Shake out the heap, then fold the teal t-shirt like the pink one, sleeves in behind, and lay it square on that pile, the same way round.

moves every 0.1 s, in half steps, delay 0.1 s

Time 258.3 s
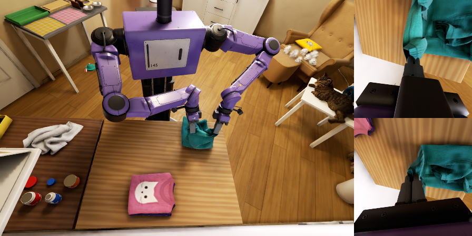C555 R540684355515591460493541591006e457620340 L571683355488591461508540591003e630607437

hold
hold
hold
R499500502498500499500
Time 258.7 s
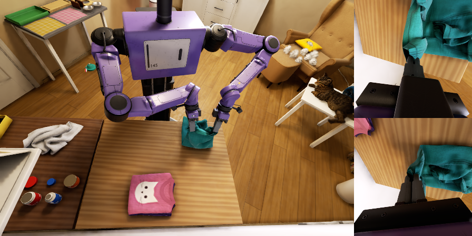C555 R540684356515590459493542590006e458620341 L571683356488591460508542591003e630607439

hold
hold
hold
R501500498
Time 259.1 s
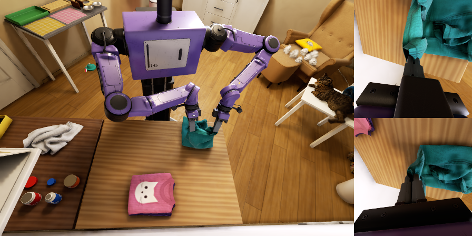C555 R540684356515590458493543590006e458620341 L571683356488591460508542591003e630607439

R499500496 L501500498 B499500500
R500500494 L500500494 B498500501
R500500494 L502500492 B497500502
R502498492 L501498490 B496500502
R501500490 L501498488 B495500502
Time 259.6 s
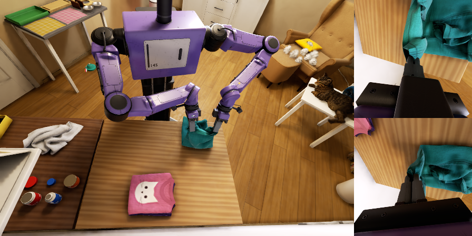C555 R540684356515590459492543590006e458620341 L572683356488591460508541591003e629607440

R502500486 L500498485498502499500 B494500503
R500500484500502500500 L501500482 B493500504
R501498480 L501500480 B492500504
R500498477 L500500477500502500500 B491500504
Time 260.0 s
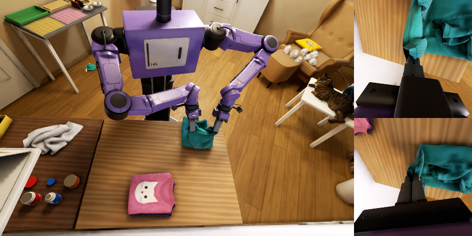C555 R540684357516590459492543590006e457619343 L572683357488590459508542590003e629607442

R499500475e488500497 L499498473 B491500505
R499500473500502500500e490506499 L500500471500502500500 B490500506
R500500471 L501500469 B489500506
R501500467 L502500465500502500500 B488500506
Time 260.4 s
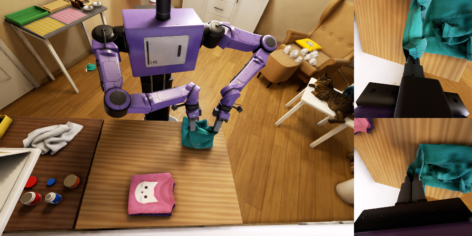C555 R540684357516590459491542590006e456619345 L572683357488591459507542591003e628608443

R500498466498502499500 L500498465498504501500e497512476 B487500506
R500498465498504499500 L500498460 B486500507
R499500462 L500500460498504499500 B485500508
R500500460500504500500 L499500458 B485500508
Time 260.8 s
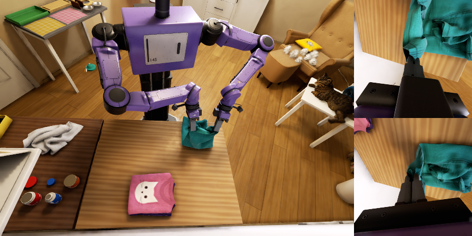C555 R541684357516590459491543590006e455619349 L573683358488590459507542590003e626610446

R501500458e489500496 L499498456500504500500 B485500508
R499500458500504500500e488504498 L501500452 B484500509
R500500456 L502498450500504500500 B483500509
R500500456498504499500 L500498449 B483500510
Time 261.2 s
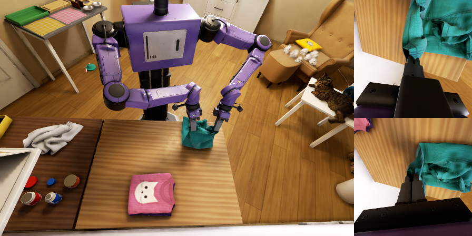C555 R541684357516590459491542590006e454619353 L573683358488591459507542591003e623611448

R499498453498504499500 L501498449498504499500 B483500509
R498498453498504499500 L499500449498504499500 B482500510
R499500449500504500500e491500497 L498500446500504500500e488514457 B481500510
R499500451500504500500e492502497 L499498446500504500500 B481500510
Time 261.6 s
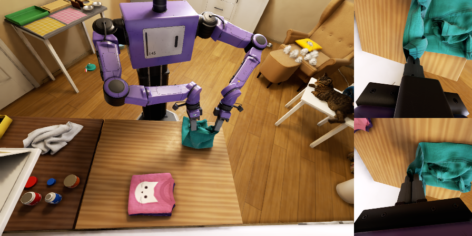C555 R542684358516590459491543590006e453618359 L574683358488591459506542591003e620612451

R499500451500504500500e492506499 L499498446500504500500 B482500510
R498498450500506500500 L500500444498504499500 B482500510
R499498448 L499500442498506499500 B481500511
R497500447498504499500 L500500442 B481500511
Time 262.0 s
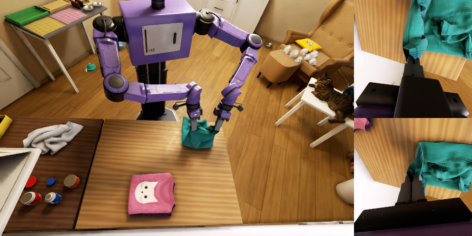C555 R542684358516590459490543590006e452619364 L574683359489591459506541591003e615614454

R499498450498504499500 L499498444498504499500 B481500511
R497500449498504499500 L499498445498504499500 B481500511
R498500449500506500500e498502499 L498500445500506500500 B481500510
R496500448e494506499 L496500444 B481500510
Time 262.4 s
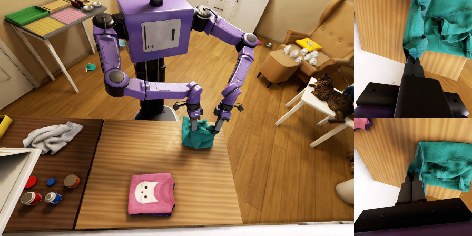C555 R542684358516590459490543590006e452618370 L574683359489591459506542591003e610615458

R497500448500506500500 L497498442500504500500 B482500510
R498500451 L497498444498504499500e474512455 B482500511
R498498451498504499500 L498498446498504499500 B483500510
R498498453498504499500 L498500448497504501500 B483500510
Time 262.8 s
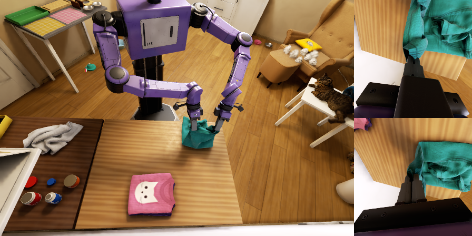C555 R542684358516590459491542590006e451618376 L574683358489591459506541591003e604616460

R496498452 L498500448497504501500 B483500509
R496500454500504500500 L498498450498504499500 B483500509
R495500455500504500500 L495498451500504500500 B484500509
R496500458500506500500e504504502 L496498453500504500500 B485500509
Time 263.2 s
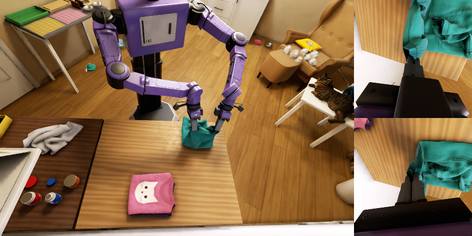C555 R542684358517590459490543590006e451617381 L574684359488590459506542591003e597617462

R498500461 L497500453500504500500 B485500508
R498500461500504500500 L498500456498504499500 B486500507
R497498462498504499500 L497498458498504499500 B487500507
R496498464 L496498460498504499500 B488500507
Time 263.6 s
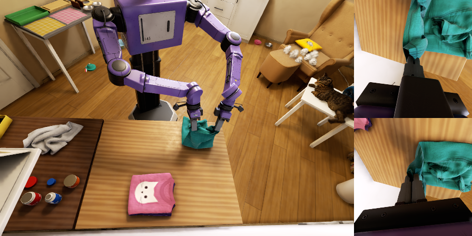C555 R542684357516590459491543590006e451618386 L574683358488591459506542591003e589617463

R497500467500504500500 L497500462 B488500507
R497500469 L497500464500504500500 B489500506
R497500473500502500500 L497500469 B490500506
R496500475498502499500 L496500470 B491500505
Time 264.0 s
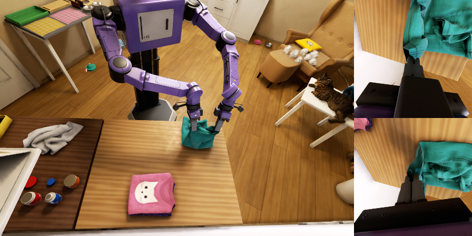C555 R542684357516590459491542590006e452617390 L574683358488590459506542591003e582618463

R496500475 L497500473498502499500 B492500505
R497498477500504500500 L496498475498502499500 B493500504
R497498480 L497498477 B494500503
R496498484e499508502 L495500481500502500500 B495500502
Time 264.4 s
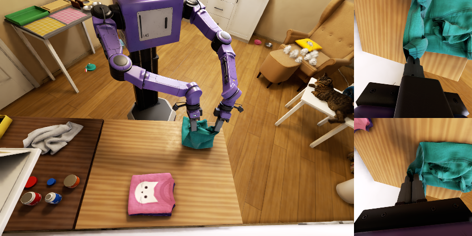C555 R542684357516590459491543590006e452617393 L574683358488590459507542591003e576618462

R495500485e500506500 L496500484500502500500 B495500502
R495500488e497508501 L496500486
R498500492497502501500e502500501 L496500491 B498500502
R498500496 L499500495
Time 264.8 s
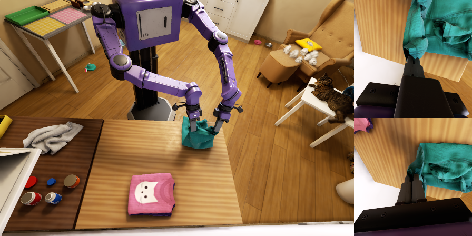C555 R541684356516590459491542590006e451617395 L573683357488591459507542591003e570617461

R498502496 L498500496
R497500498 L498498496500502500500
hold
hold
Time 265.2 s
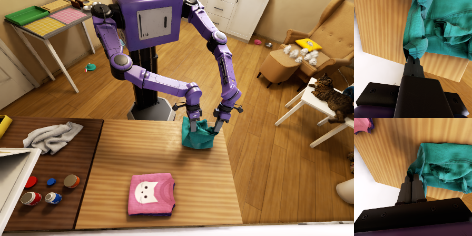C555 R541684356515590458492543590006e452617395 L573683356488591459507542591003e569617461

R498500499 L498500499
L498500499
R500500500 L500500500
hold
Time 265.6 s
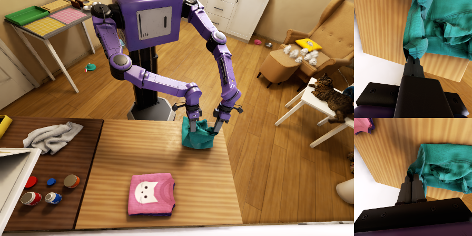C555 R541684356515590458492543590006e451617394 L572683356488591460508542591003e569617460

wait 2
R500498500 L500498500
Re499506497 Le503506502
Re498510496 Le508510502
Re496516495 Le511516504
Re495518493 Le513518505
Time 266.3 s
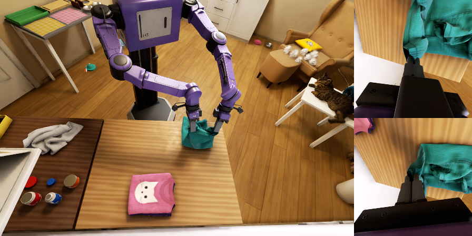C555 R541684356515590458492543590006e451618394 L572683356488591460508542591003e569618460

Re495520493 L500498500e513520505
Re495522493 Le513524505
Re495524493 Le513526505
R500498500e495526493 Le513528505
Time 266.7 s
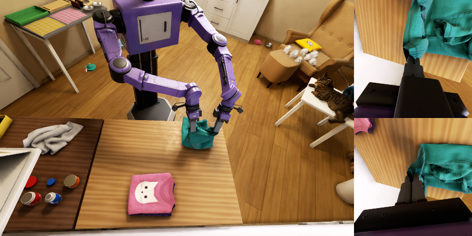C555 R541684356515590458492543590006e450621393 L572683356488591459508542591003e571621461

Re497528494 Le513528505
Re497530494 Le511528504
Re496530495 Le510530503
Re498528496 Le508528502
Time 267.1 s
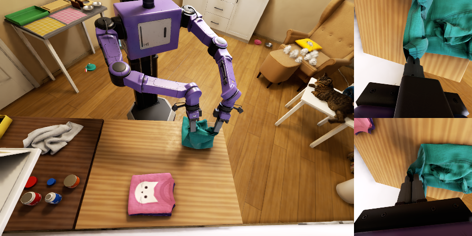C555 R541684356516590458492543590006e450626392 L572683356488591459508542591003e573626462

Re498524496 Le506526501
Re499524497 Le506524501
Re499526497 Le504526500
Re499526497 Le504526500
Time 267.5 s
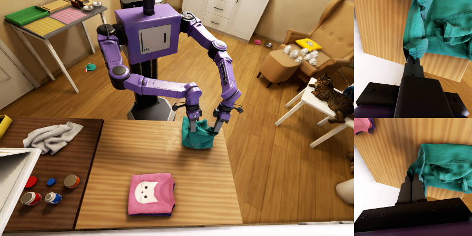C555 R541684356515590458492543590006e449630391 L572683356488591459508542591003e575630462

Re499528497 Le503530499
Re501532498 L500500500e503532499
R500500500e501530498 Le500530500
Re500524500 Le500522500
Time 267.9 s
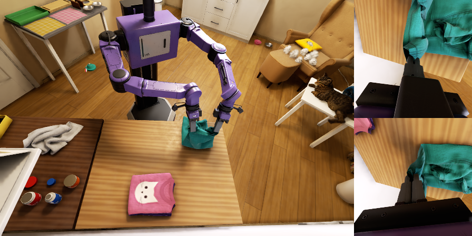C555 R541684356516590458492543590006e449635391 L572683356488591459508542591003e575635462

Re500516500 Le500516500
L499502502
hold
L500500500
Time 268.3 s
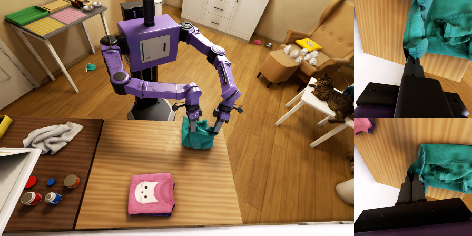C555 R541684356515590458492543590006e449638391 L572683356488591460508542591003e575639462

hold
hold
R499502502
R498502511496502500500 L499502509495498501500
R497504521491502499500 L500504521490498501500
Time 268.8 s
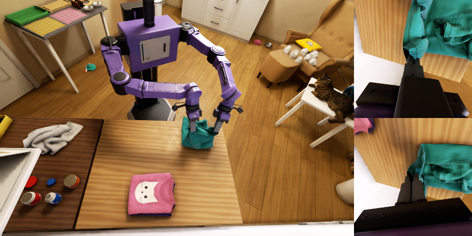C555 R541684356515590458492543590006e449638391 L572683356488591459508542591003e575639462

R496506539485504498500 L498508538484496504500
R496510551480506498500e493502496 L498512552478494506500
R495514557478508499500e497502498 L495516560477494508500
R493518556476508498500e504504500 L495518560474494508500
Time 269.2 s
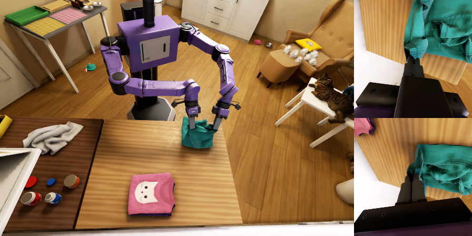C555 R540685362515585450495551586006e448638390 L572685362487586451504550586003e584641471

R493520556476508498500e508500502 L495518557474496508500
R493522556476506498500e516500505 L496522555474496506500
R494526554475504499500e519502507 L494526554474498506500
R497528554474502501500e524506510 L497530554475500504500e524520558
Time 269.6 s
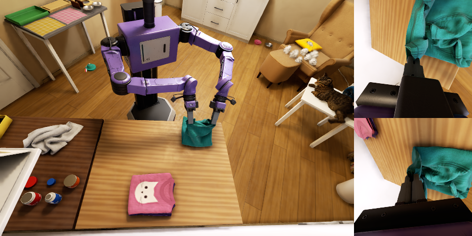C555 R539688371514577438499562578006e449638391 L572688372486577438500562578003e595645486

R496532551474502501500e530510513 L497532554475502504500e523528580
R496534551474502501500e532512516 L496534551474504501500e517532579
R495538548474502501500e536516518 L496538551474504501500
R495540548476502502500 L496538546474502501500
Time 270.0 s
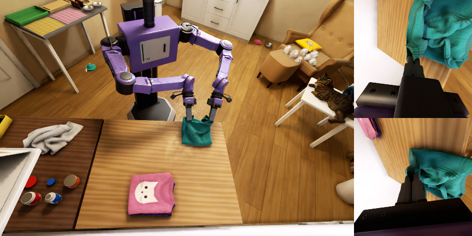C555 R538694380513567427499573568006e453640393 L571693381484567428499573568003e599650500

R495542544476502502500 L497540545475502504500
R494544543477502500500 L496542542476504502500
R495548541477502500500 L495544541476504502500
R496548539477502500500e538534529 L496546539476504502500
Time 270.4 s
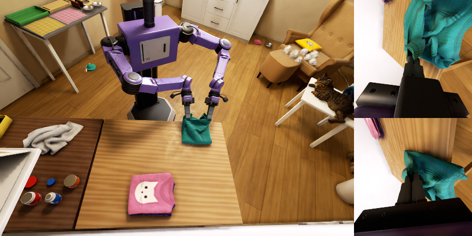C555 R538701387511557418499582557006e459643396 L571700388482556419499582557003e600654512

R496550535477502500500e537538531 L496550535476504502500
R495552532477502500500e532546532 L497550533477504500500
R495546525479500500500 L497544526481502501500
R496536519486500501500 L498534520486502501500
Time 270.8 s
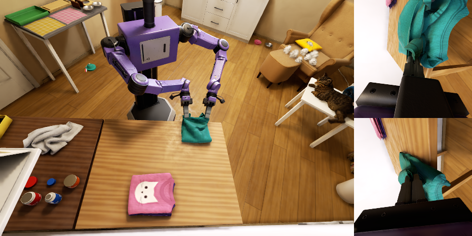C555 R537709393510545411500589545006e466649401 L570708394479544413500589545003e600659520

R498520511491500499500 L498522511490502501500
R500510504
hold
hold
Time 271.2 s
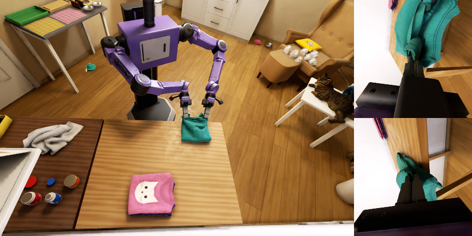C555 R537713395510541409500591541006e469652404 L570712396478539411499591540003e598663523

hold
hold
hold
hold
L500498500
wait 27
R500498500500500500516 L500498500500498500517
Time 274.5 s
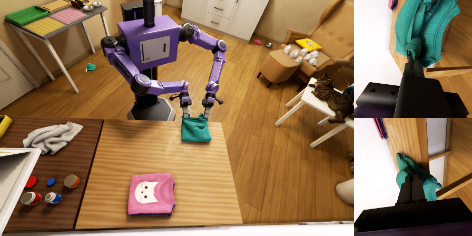C555 R537713395510541409500591541006e469652404 L570712396478539411499591541003e598663523

R499496502 L499496502
R498494503500500500507 L500494504500500500522
R496490514497502501500 L503490515497502501500
R497488526492504502504 L506488526493504500504
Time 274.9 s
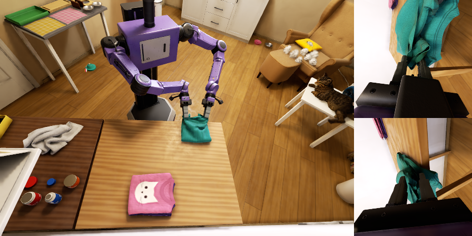C555 R537713395510541409500591541029e469652404 L570711396479540411499591541028e598664523

R499488541489504503500 L507488539490504501500
R499490550487506502514e527514529 L511490548488504500514
R499494557489506503500 L511496553489506503500
R499500557489508503515 L511502553489508503517
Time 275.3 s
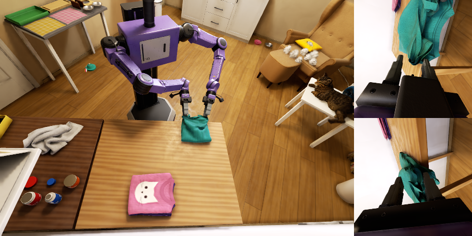C555 R536711402507535407500593535047e473654409 L572709403477535409500593536046e598660531

R501506549489508503500 L508508546489510503500
R503512539489510503520 L507518539489510503519
R503520523491510504500 L506526522491508504500
R502528508492510502510 L506536506492508502510e502504480
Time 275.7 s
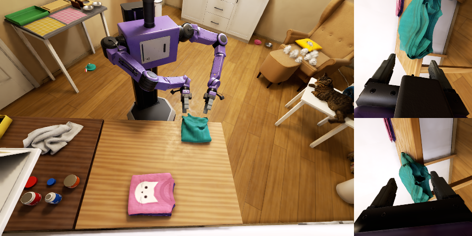C555 R537711409503530405499595530082e479654415 L573710410472529409500595530082e599656534

R500532496495510501500 L502536492495506501500e503510471
R498528492495508501500 L501532487496506500500e503510467
R500518493 L500522488e501510478
R499508497 Le501504491
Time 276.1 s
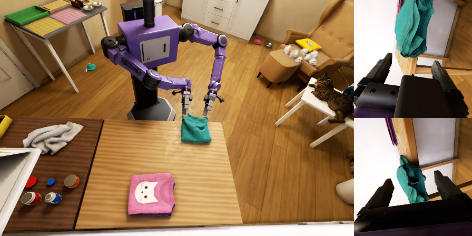C555 R537716410496526404500597526092e482657421 L574716410468525409500596527092e599658531

hold
hold
hold
hold
R501500491 L497502494500496500500
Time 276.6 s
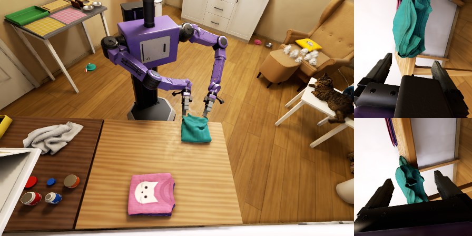C555 R537717409496525403499597525092e482658421 L574718409467525409500596526092e599658529

R503500483503498499500 L492502486498492499500
R503502471 L485504475499486497500
R503502463503496499500 L482506467500484496500
R503502455 L483506462502486497500
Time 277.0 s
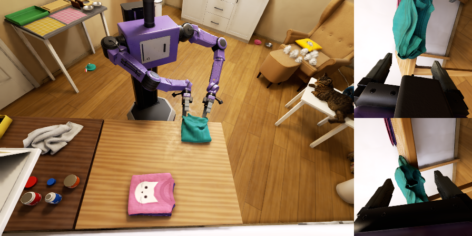C555 R537717407497526404499596526092e480659420 L572718406472524407499597526092e598661529

R502502453503498499500 L486504460502488497500
R502502453e482498476 L488500456504492498500
R501502454505500499500e482496476 L491500456504494498500
R502502462e484494479 L494500462505496499500
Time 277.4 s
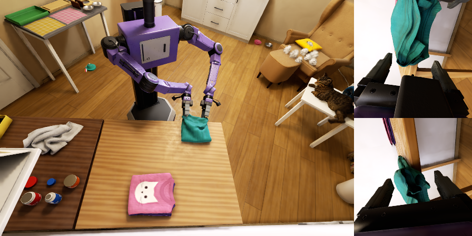C555 R538718399498528404500596528092e478658416 L570719399478527406500596527092e594671528

R501500470504498500500e488494484 L497500470503496499500
R499500481e494496490 L498500483
L501500491500498500500
hold
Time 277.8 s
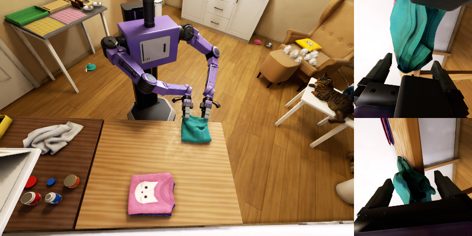C555 R538718394498530405499595530092e475658413 L569719395480528406499596529092e590678526

R500500500
hold
hold
R499498502501502498492 L498492499503500499492
R500494500503502499480 L497486498505500499480
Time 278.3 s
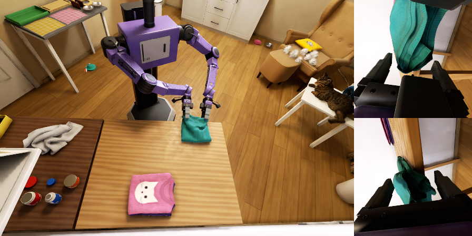C555 R538718394498530405499595530092e475658413 L569719394481528406499596529092e590679526

R498488499505502499500 L498480496509500501500
R499484497509500501488 L498480496512500500488
R499482495512500500500 L500482496512500500500
R501484491512500500490 L500484496512500500488
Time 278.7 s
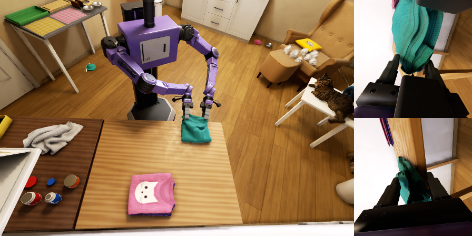C555 R538716394498533406500594533060e475656412 L569716394481533408499594534060e589680526

R501488494509500501488 L501490498509500501500e506492494
R499496497507500500486 L500494500507500500490e508488493
R499502502506500501500 L499502502507500500490e510486494
R499506502506500501490 L499506502506500501490e509486496
